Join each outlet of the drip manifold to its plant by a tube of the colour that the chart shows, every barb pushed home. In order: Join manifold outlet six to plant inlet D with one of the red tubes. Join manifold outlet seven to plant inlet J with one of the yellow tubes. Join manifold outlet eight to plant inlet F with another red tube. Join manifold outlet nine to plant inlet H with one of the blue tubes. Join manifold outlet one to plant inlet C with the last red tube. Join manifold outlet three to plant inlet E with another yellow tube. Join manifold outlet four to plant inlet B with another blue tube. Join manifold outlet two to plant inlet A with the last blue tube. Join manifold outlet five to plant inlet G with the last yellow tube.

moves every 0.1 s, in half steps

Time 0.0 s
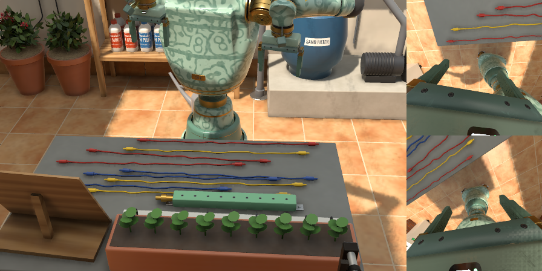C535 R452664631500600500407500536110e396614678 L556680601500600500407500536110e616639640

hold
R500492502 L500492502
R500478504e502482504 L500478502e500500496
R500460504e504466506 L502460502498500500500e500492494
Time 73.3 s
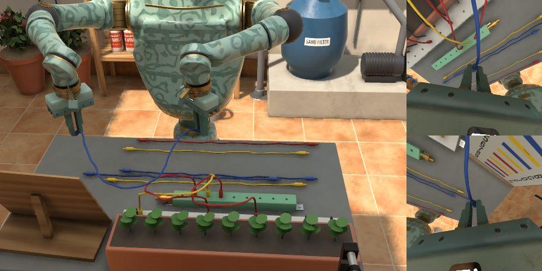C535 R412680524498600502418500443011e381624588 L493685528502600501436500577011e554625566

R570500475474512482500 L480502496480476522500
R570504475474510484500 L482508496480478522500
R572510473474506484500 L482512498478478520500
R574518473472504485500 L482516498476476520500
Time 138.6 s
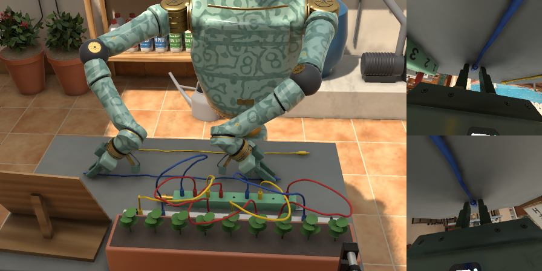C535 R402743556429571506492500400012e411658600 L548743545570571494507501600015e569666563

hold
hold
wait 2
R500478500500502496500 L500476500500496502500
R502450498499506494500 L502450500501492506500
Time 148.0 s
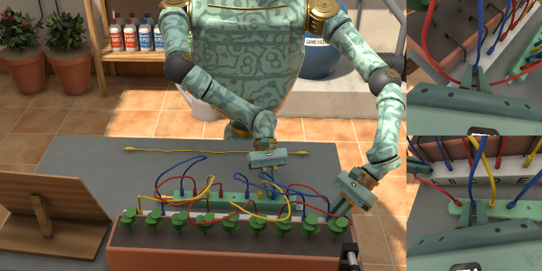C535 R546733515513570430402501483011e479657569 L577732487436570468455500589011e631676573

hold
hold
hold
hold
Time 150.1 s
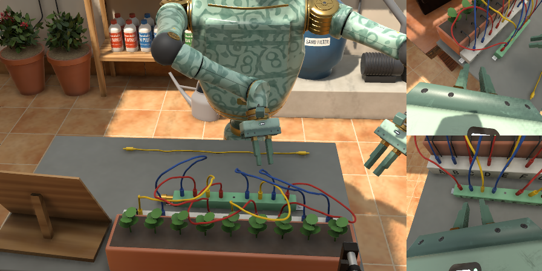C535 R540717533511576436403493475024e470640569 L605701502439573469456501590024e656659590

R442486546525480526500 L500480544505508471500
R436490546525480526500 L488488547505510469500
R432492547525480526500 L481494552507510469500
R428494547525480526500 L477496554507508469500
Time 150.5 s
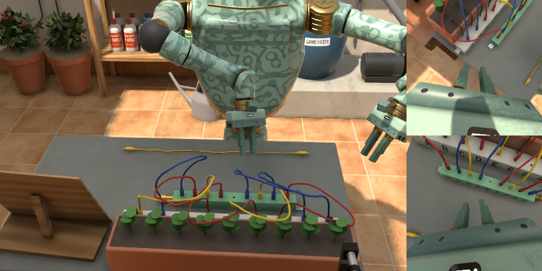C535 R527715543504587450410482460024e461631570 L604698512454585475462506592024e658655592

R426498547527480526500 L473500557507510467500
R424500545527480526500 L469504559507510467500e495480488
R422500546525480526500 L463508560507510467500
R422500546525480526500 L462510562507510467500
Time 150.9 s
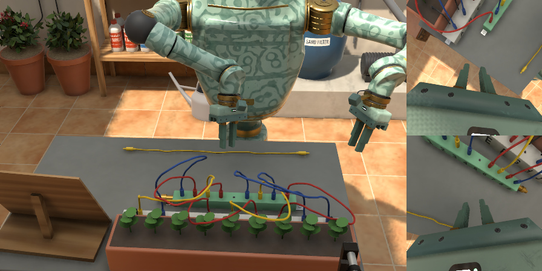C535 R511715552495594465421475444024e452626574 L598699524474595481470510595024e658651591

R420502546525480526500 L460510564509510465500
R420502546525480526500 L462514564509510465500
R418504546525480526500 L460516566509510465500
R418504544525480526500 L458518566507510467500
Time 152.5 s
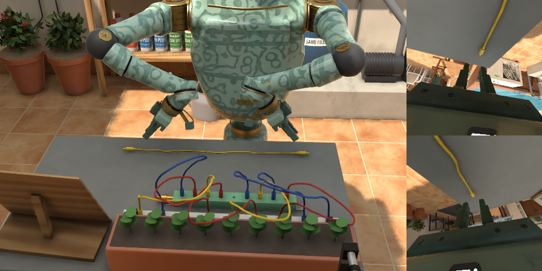C535 R445727585436576506485495401024e420647589 L568725575563577494506502600024e594649557

R453544516514486517500e486556517 L500556524504504480500
R471538511e486550519 L507548513
R483526508502498504500e489532515 L507530507502502498500
R494512503 L504512504
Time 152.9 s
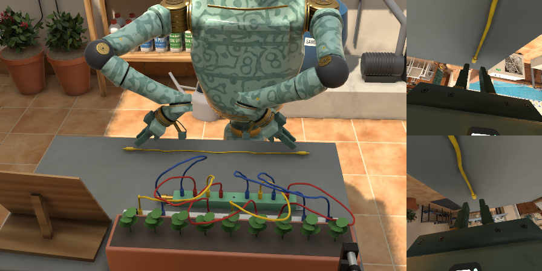C535 R438735588429571507491500400024e417656592 L568735578571571494509500600024e586658558

hold
R500500500 L500500500
hold
R492504503 L508506499
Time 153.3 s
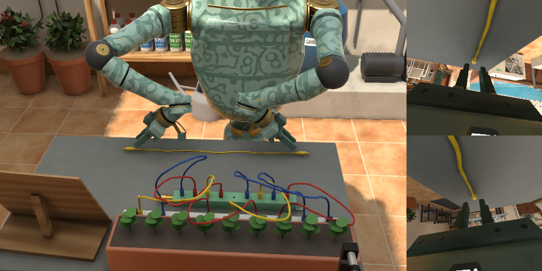C535 R437736588429570507491501400024e417656592 L568736578570571494509500600024e587658558

R480516504 L520518498498498500500
R472524505498498500500 L528526499
R470528505e477524532 L528530497498498500500
R476524502e477526534 L524526500
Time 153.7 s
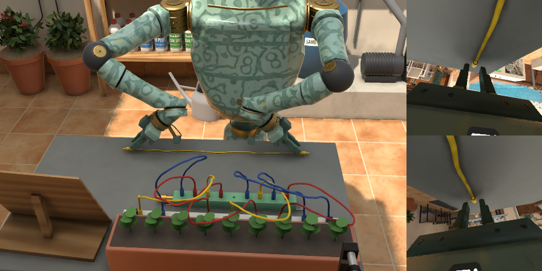C535 R432740588429570506492500400024e413660597 L573740577570571494508500600024e591662558

R484518502e483524530 L516520498
R490512503 L510512499
L504506500
R498502500 L502502502
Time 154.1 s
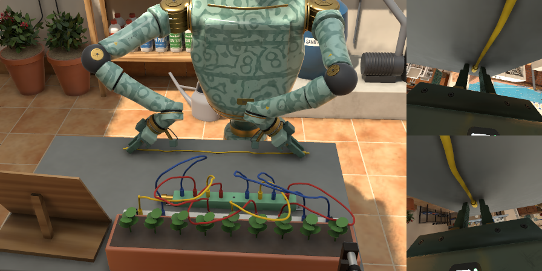C535 R430743589429570506492500400024e411663601 L575743577570571494508501600024e593664559

hold
R500502500500500500476 L500500502500500500476
hold
hold
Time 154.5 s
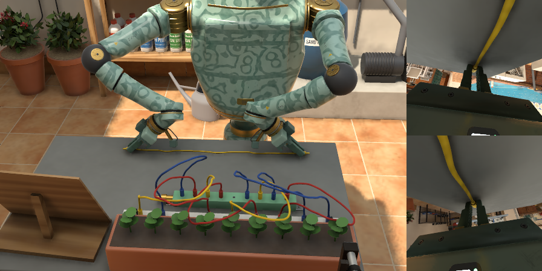C535 R430743588429570505492499400011e411663601 L575743577570571494508501600011e593664559

hold
hold
hold
R500478502502504496500 L500478500500496502500
R500452500501508494500 L500452498501494506500
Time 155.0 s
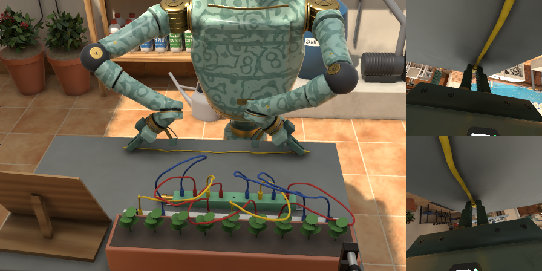C535 R430740588431572507490500400011e411662601 L575741577570572495506501600011e593663559

R504422496499512492500 L497422494501490508500
R507404491499518490500 L495406490501484510500e531422493
R513396485497524486500 L489400485501480512500
R516400478497526486500 L484402481500478516500
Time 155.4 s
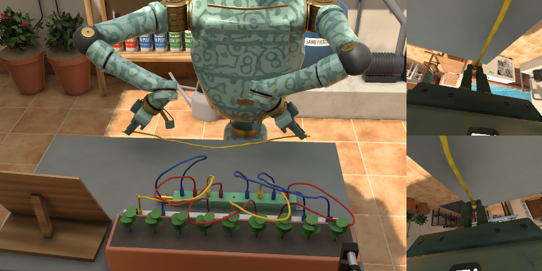C535 R432721586439578514478499403011e406649605 L574722575563578503495501600011e600647557

R519402472496530484500 L480404478498476518500
R525408465494532482500 L476412476498474518500e541432512
R528414459492532481500 L473420472498472518500e535450513
R530424457492532481500 L471430471496472520500e534454515
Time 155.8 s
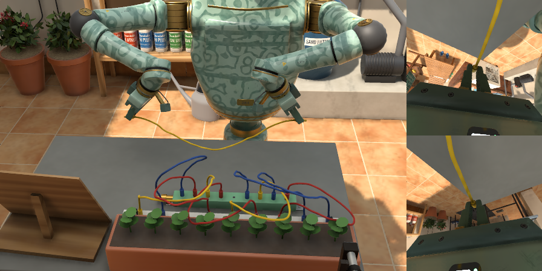C535 R437703579453586521457499410011e405637608 L569704569550586512476501597011e608633559

R532430453492532481500 L469438469494472521500e527462513
R533434447488532481500 L467442467492472521500
R533446447486530481500 L467452469492472521500
R533450441486530481500 L465454465490472521500
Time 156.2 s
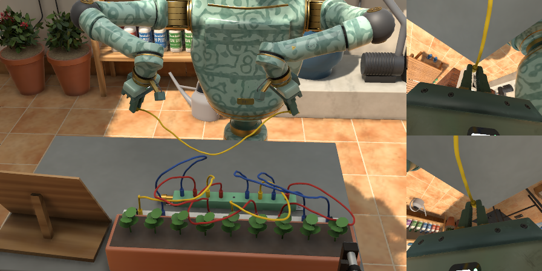C535 R444690568471593523438500421011e408629606 L562693563534593515457501590011e613626562

R536454438484528481500 L465460465488472521500
R538458436482526482500 L465466465488472521500
R538464436480524484500 L463470467486472523500
R538468434480524484500 L463474465484474522500
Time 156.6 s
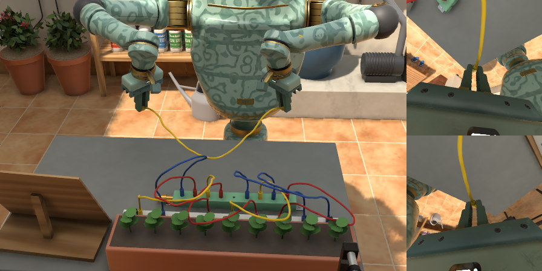C535 R452681554487598516425500434011e412625602 L554686555516598511440501580011e616623564

R538474432478522484500 L461480466482474522500
R538480432476520484500 L461486466482474522500
R540486432474516484500 L461490466480474520500
R540492430474514484500 L461494466480476520500
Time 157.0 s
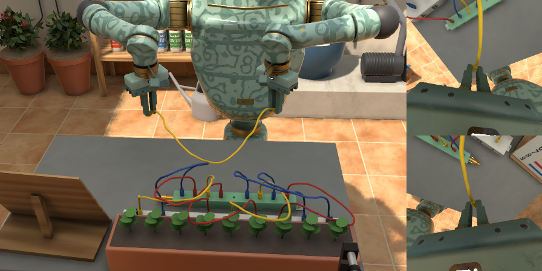C535 R460677540500600501417500445011e415625598 L546683548501600500426501567011e616623564

R540498430474512484500 L458500464478476520500
R540504430474508484500 L458506464476476518500
R540510430472504483500 L458514464474478519500
R538516430470500483500 L459518466474478519500
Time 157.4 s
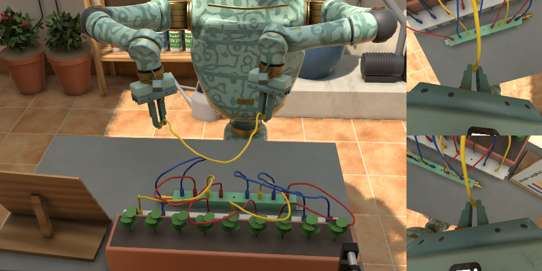C535 R468678525511598483414501449011e418629593 L537685540489598482416500554011e615626563

R536524432470498483500 L459524466471480517500
R534532434470494483500 L459532466469480517500
R532542437470490483500 L459540466469482517500
R531550441468488483500 L461546468469482515500
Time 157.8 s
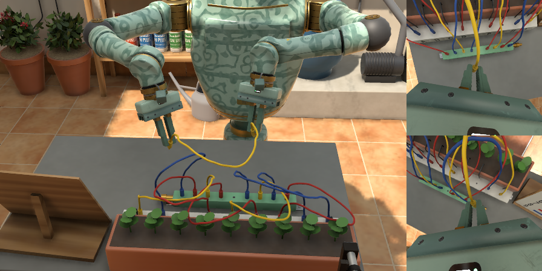C535 R475684512524591466417501445011e419638590 L529691532482590461409500541011e611630560

R527558447470486481500 L463552467469484513500
R524568452470484479500 L465560467467484513500
R520578458472480479500 L467568467469486513500
R518590462474480480500 L469578467469488511500
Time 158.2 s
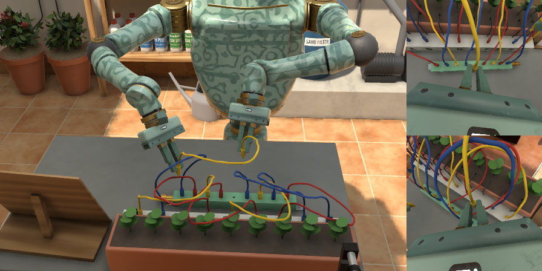C535 R480699501542578453424501435011e419653590 L521704525481578441405500530011e603640558

R515598470478484482500 L475586468475490508500
R512600477485488487500 L479588470480492506500
R509590487491494493500 L486582475488496503500
R507576493496498498500 L490570483
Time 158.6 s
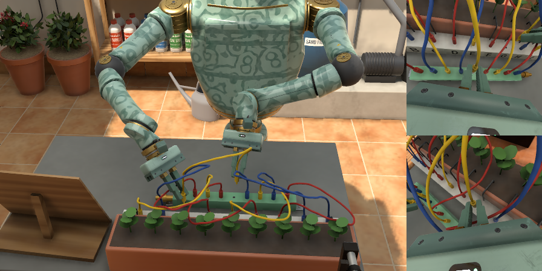C535 R482717496551570450429502430011e423668590 L517721518481570431403500526011e596656558

R506558499 L495552492
R502542502 L498538498
R500520502 L500520500
R500506500 L500508502
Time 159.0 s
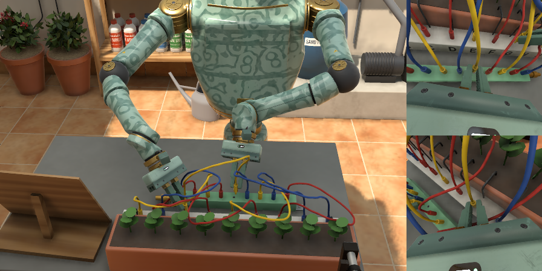C535 R482725496551570449429501430011e426673590 L517728517481570431403500526011e594662558

hold
hold
hold
hold
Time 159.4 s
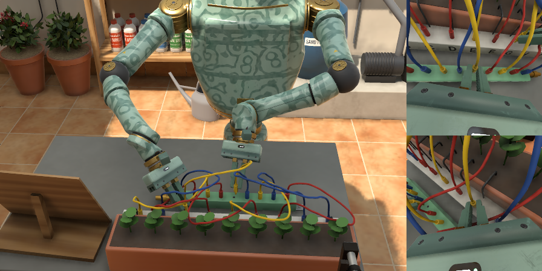C535 R482725496551570450429501430011e426673590 L517728518481570431403500526011e594662558

hold
hold
hold
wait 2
R502502498 L496504500
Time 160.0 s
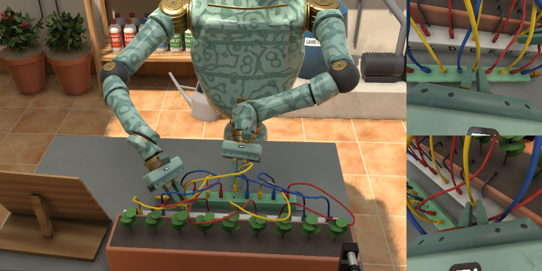C535 R482725496550570450429501430011e426673590 L517728518481570431403500526011e594662558

R503508494 L492510499
R503510494 L492512499
R502512498 L496512500
R500512500 L500512502
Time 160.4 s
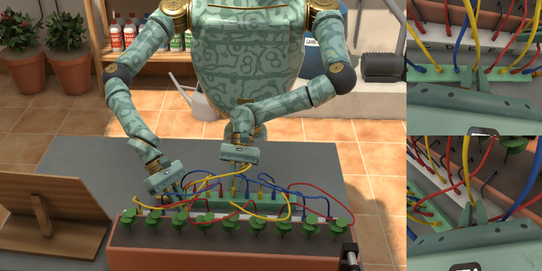C535 R483727495551570450429501430011e428674589 L515731517481570431403500526011e593664559

R500514502 L502512502e496502498
L502508500
hold
hold
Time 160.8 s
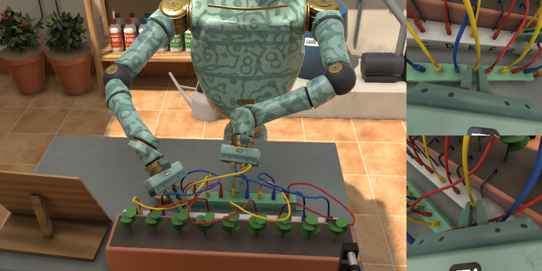C535 R483728495551570449429501430011e428675589 L516732518481570431403500526011e592664559

R502514502 L500512500
R502522502 L500522500
R502530502 L500528500
R502532502 L500530500
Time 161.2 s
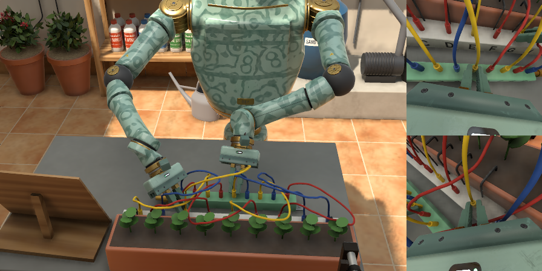C535 R482730495551569448428500430011e429676589 L516734518481568430403500526011e592665559

R502532502 L500528498
R502520502
R502514502 L500514500
R502506502 L500506500
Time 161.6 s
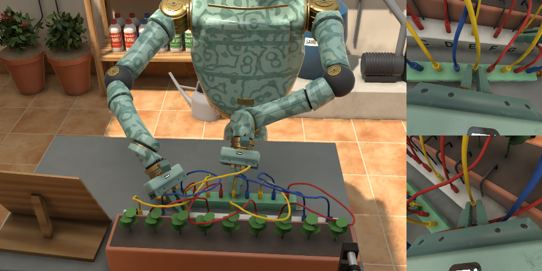C535 R483731495551569448428500430011e429677589 L516734518481568430403500526011e592666559

R502500502 L500500500
R502496502e499488494 L500496500
R502494502 L500494500
hold
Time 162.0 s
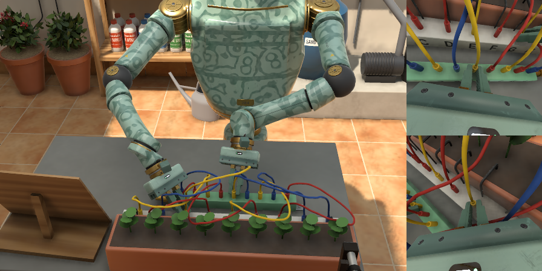C535 R483730495550570450429501430011e429675589 L515734517481570431403500526011e592665559

hold
R500494502
hold
hold
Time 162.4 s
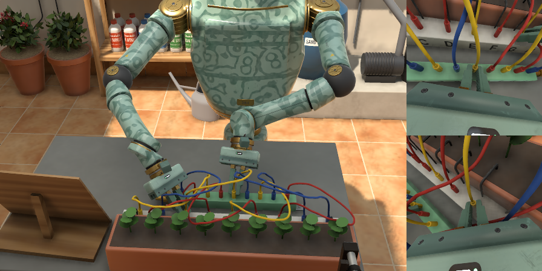C535 R483730495550570450429501430011e429675588 L515734517481570432403500526011e592665559

hold
hold
hold
hold
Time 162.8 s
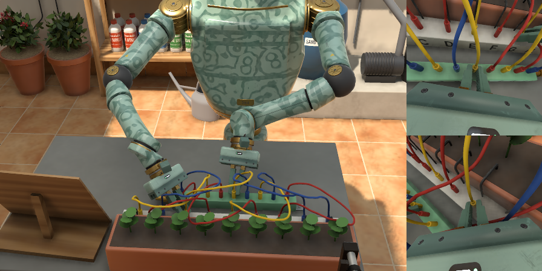C535 R483730495550570450429501430011e429675588 L515734517481571432403500526011e592665559

hold
hold
R500498502500500500500 L500498502500500500500
hold
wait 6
